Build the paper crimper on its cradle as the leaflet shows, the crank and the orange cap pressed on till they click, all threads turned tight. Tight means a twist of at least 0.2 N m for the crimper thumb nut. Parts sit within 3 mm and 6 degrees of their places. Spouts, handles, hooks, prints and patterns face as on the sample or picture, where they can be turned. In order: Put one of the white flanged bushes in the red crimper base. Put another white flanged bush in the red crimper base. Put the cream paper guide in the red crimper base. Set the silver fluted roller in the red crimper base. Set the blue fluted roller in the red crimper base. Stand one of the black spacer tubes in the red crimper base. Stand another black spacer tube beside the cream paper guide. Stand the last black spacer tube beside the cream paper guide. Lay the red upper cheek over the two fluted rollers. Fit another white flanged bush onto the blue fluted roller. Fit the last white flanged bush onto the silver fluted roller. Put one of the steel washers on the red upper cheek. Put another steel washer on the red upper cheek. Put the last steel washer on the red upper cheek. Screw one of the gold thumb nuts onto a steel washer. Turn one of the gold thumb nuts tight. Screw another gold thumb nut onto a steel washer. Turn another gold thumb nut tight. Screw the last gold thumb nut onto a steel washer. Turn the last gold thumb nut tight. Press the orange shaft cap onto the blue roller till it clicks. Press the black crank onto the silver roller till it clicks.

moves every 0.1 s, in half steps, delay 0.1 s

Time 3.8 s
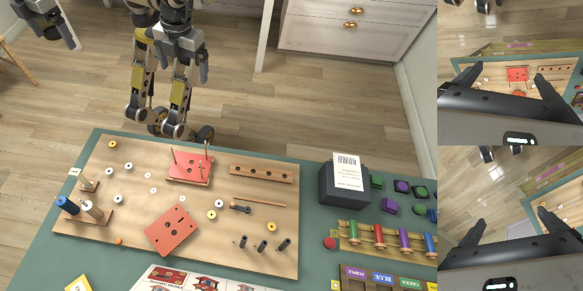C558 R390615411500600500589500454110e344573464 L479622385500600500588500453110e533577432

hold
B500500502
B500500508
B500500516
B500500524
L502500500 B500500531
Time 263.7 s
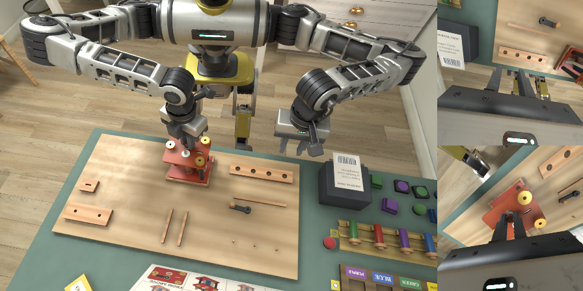C558 R481652349500600500583500444014e413587371 L547644337500600500402500521032e608605373

hold
R500500500 L486496485
R500502500500500500510 L471496469500498500500
R498502501500500500508 L454522454
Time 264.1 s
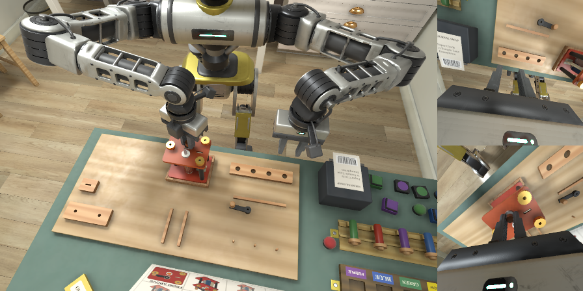C558 R481652349500600499583500444014e413587371 L545643335500600500402500520032e607605372

R498496501 L445556444500498500500
R500476500 L439572438500496500500
R494456500e495476514 L439574438
R471440500 L439574438498498501500
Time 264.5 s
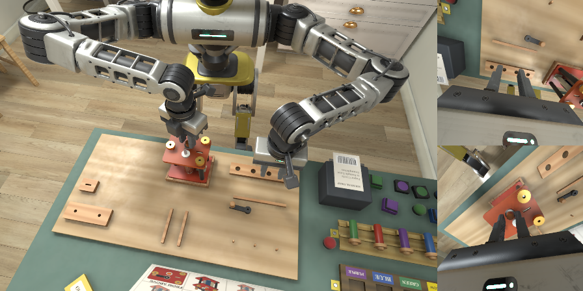C558 R481649349500600499583500444022e413586372 L534655323500600501402500518032e596608363

R444438499 L442572441498498501505
R417460498 L454568454e446522476
R401486500 L472560473498498501500
R394498500 L488534487
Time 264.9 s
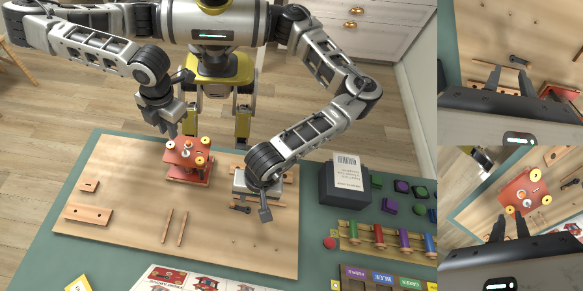C558 R467639348500600499583499444022e404582379 L523670313500600501401500517037e582614355

R394500500e432522556 L496512495
R394502498e436522561
R392500499e444522561
R394500498
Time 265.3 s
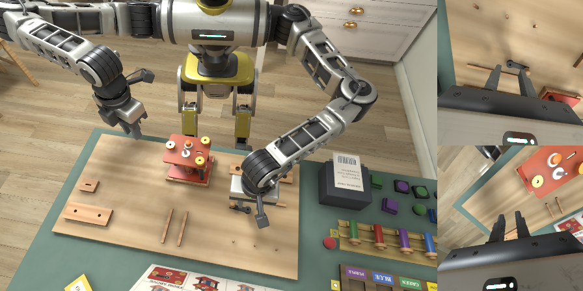C558 R444639348500600499583499444022e389587391 L522672311500600500401500516037e580616355

R394500500
R394502500
R398504499
R425520498
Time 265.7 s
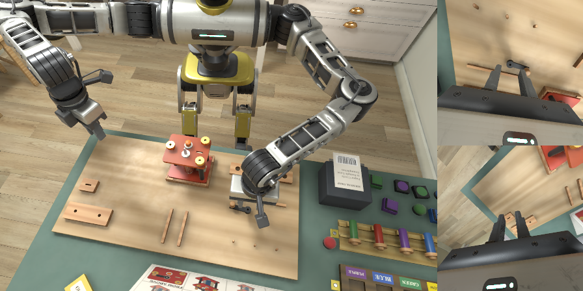C558 R421639348501600499583499444022e379594404 L522672311500600500401500516037e580616355

R456534500
R481526499
hold
hold
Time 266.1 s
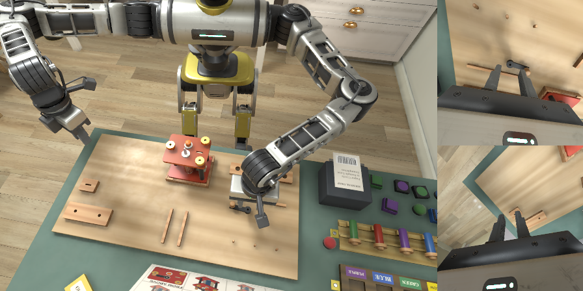C558 R413644348500600499583500444022e375599409 L522672311500600500401500516037e580616355

hold
hold
R500500500 L500516500500500500491
L498530501
L498534501
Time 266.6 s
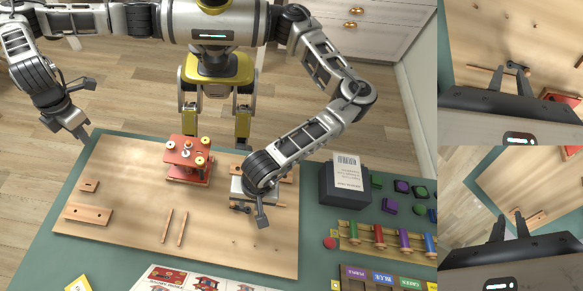C558 R413644348500600499583500444022e375599409 L522675311500600500401500516028e580617355

L500528500
L500526500
L500524500
L500516500
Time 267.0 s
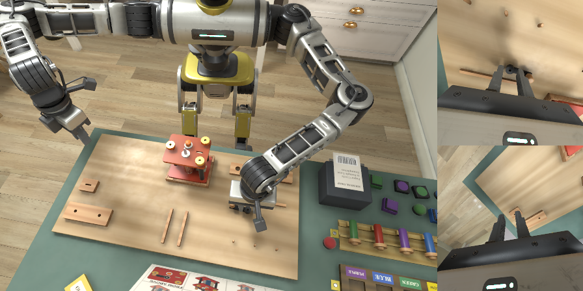C558 R413644348500600499583500444022e375599409 L522681311500600500401500516028e580619355

hold
hold
L500500500500500500479
hold
hold
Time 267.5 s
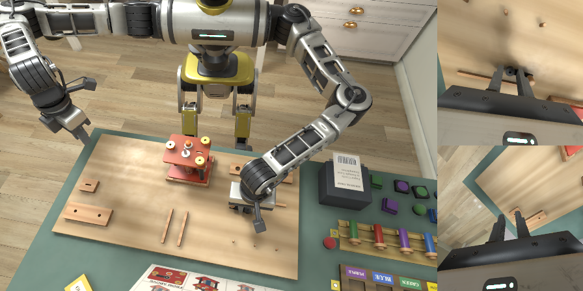C558 R413644348500600499583500444022e375599409 L522682311500600500401500516018e580620355

hold
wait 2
L500470500
L498440501
L495412504500498500500
